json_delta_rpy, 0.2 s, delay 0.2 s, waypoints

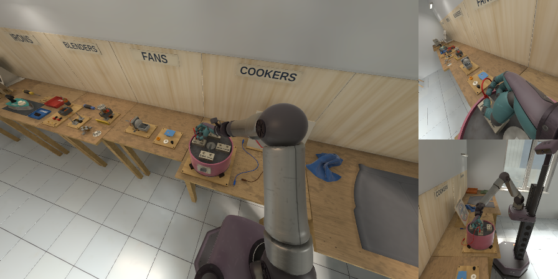R 423 481 190, -55 54 -63, 72 69 -3, 1, tips 18 33 108, 20 54 109, 6 45 63, -10 43 56, -22 42 51. Base. Camera 10 189 795, 55 28 -78, 45 -89 0

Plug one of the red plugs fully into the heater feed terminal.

{"arm": {"position": {"x": -0.8, "y": 0.1, "z": -3.0}, "rotation": {"roll": -0.1, "pitch": 0.0, "yaw": 0.0}, "grip": 0.00, "thumb": {"thumb_x": 1.3, "thumb_y": 11.0, "thumb_z": -6.1}, "index": {"index_x": 1.0, "index_y": -13.0, "index_z": -8.0}, "middle": {"middle_x": 0.0, "middle_y": 0.1, "middle_z": 0.0}, "ring": {"ring_x": -0.1, "ring_y": 0.2, "ring_z": -0.1}, "little": {"little_x": 0.5, "little_y": -0.2, "little_z": 0.4}}, "base": {"forward": -0.1, "left": -0.6, "turn_left": 0.0}}
